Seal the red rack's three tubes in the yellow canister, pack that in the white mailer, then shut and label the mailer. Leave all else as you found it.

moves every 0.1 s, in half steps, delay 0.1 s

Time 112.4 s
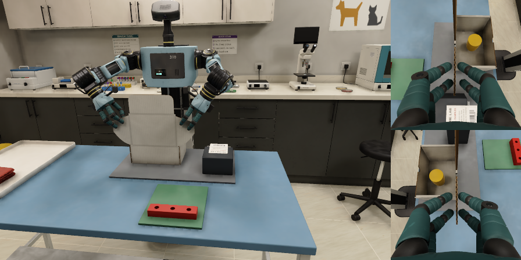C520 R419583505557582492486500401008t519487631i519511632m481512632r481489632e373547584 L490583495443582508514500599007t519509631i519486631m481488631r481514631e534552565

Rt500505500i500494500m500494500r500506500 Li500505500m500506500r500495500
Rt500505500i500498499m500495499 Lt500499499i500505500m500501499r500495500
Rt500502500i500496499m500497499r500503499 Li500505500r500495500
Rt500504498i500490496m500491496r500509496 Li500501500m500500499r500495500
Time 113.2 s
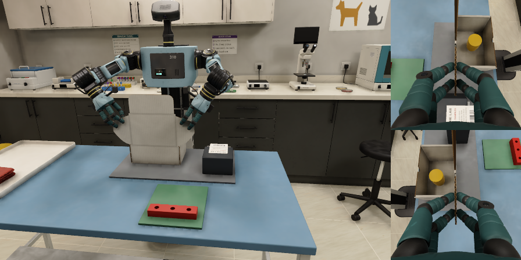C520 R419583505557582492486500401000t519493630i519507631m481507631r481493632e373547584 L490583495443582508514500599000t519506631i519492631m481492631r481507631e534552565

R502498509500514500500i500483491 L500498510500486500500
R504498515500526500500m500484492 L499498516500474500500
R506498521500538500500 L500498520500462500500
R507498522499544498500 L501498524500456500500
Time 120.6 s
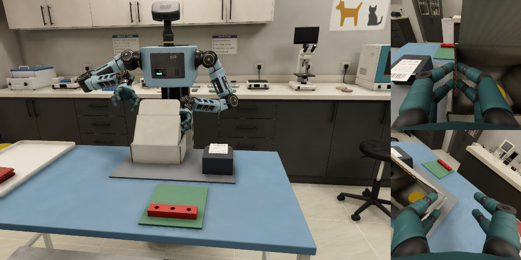C520 R421571534521544413420456459064t518460631i519540631m481540631r481461631e345558622 L482596522488527404401498511000t519506631i519492631m481493631r481506630e549592620

R517432482511464532500
R521434482511464532500
R531436482511464532500e516456438
R541442482511464532500e527462430
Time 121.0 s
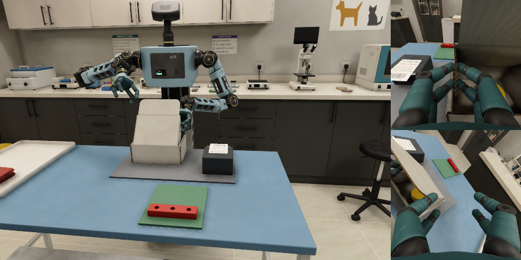C520 R424560531528554420439446442064t518460631i519540631m481540631r481461631e345551614 L482596522488527404401498511000t519506631i519492631m481493631r481506630e549592620

R562454479510464530500e545466416
R582466473510464530500e568478404
R607482472509466528500e587482397
R623496470508468527500e601482399 Lt500490495m500515493r500486492
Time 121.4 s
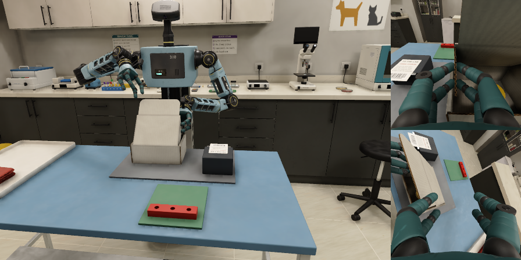C520 R434553526533564430462441428064t518460631i519540631m481540631r481461631e352545601 L482596522488527404401498511000t519505631i519492631m481493631r481506630e549592620

R631508471506472525500e612480406
R631514474505474524500e610476420
R606520491506480518500e586486445
R573526510506486511500
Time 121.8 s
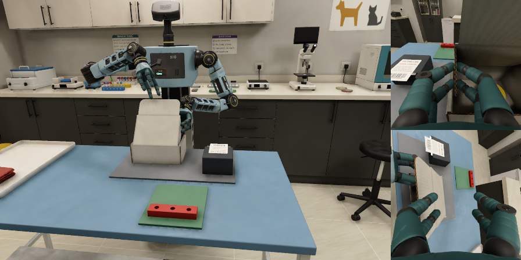C520 R455554522534572439483441421064t518460631i519540631m481540631r481461631e369542585 L482596522488527404401498511000t519506631i519492631m481493631r481506630e549592620

R539530526 L498500501
R517530532
R505522526
R500512517502500499500
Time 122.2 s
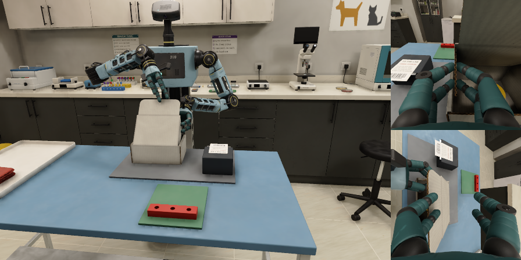C520 R462559525534574442489442419064t518460631i519540631m481540631r481461631e375542582 L482596522488527404401498512000t519506631i519492631m481493631r481506630e549592620

Rr500498499
hold
R500500503
Rr500496500
Lt500494498i500510496m500509497r500492497
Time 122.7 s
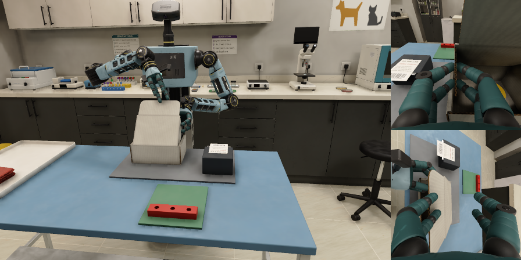C520 R462560526535574443489443419064t518460631i519540631m481540631r481462631e375543582 L482596522488527404401498512000t519506631i519492631m481493631r481506630e549592620

Rr500495500 Lt500499500i500501500m500501500r500499500
Lt500502500i500498500m500498500r500502500
Lt500504500i500496500m500496500r500504500
Lt500510499i500491499m500492499r500510499
